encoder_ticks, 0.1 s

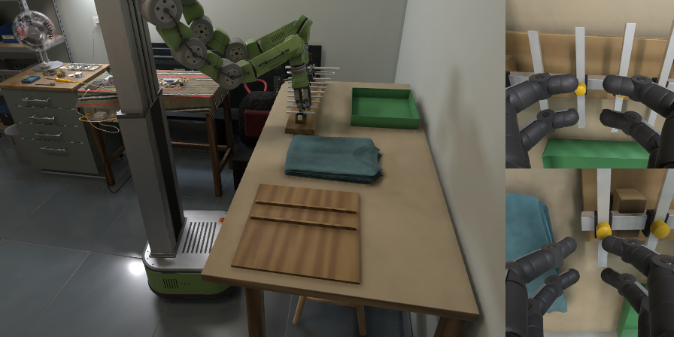R joints -33 27 13 66 132 120 90, 561 75 137, 19 -3 -98, 15 99 0, 23, tips 18 -19 146, 18 20 146, -18 19 147, -18 -19 146. L joints 11 16 26 70 119 149 11, 552 288 162, -2 0 -100, 14 99 0, 20, tips 18 18 130, 18 -18 130, -18 -18 130, -18 18 130. Torso joints 811. Base. Camera 453 -1478 827, -7 84 -54, 100 5 -4
1674,2352,2193,2796,3550,3408,3069,23,18,-19,146,18,20,146,-18,19,147,-18,-19,146,2169,2230,2340,2848,3404,3738,2171,20,18,18,130,18,-18,130,-18,-18,130,-18,18,130,811,0,0,2048

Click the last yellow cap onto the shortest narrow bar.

1675,2347,2188,2799,3558,3393,3077,24,18,-20,146,18,20,146,-18,19,147,-18,-19,146,2169,2231,2339,2848,3405,3737,2172,20,18,17,130,18,-18,130,-18,-17,130,-18,17,130,811,0,0,2048
